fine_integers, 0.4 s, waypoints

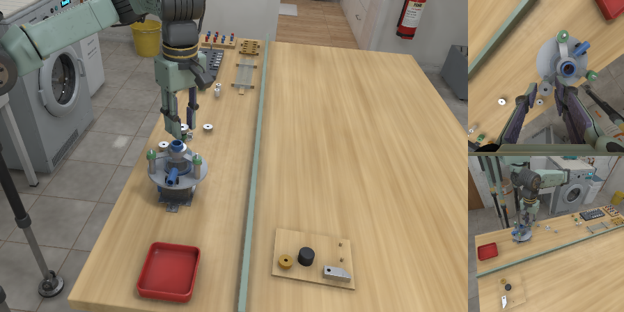R 645 -190 990, 0 0 -100, -84 -53 0, 32. Camera 617 -852 1413, 17 78 -60, 98 -16 6
64539,-18971,98978,27516,-15147,38,3220

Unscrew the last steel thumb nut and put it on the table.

64562,-18961,98929,22251,-22182,20,21
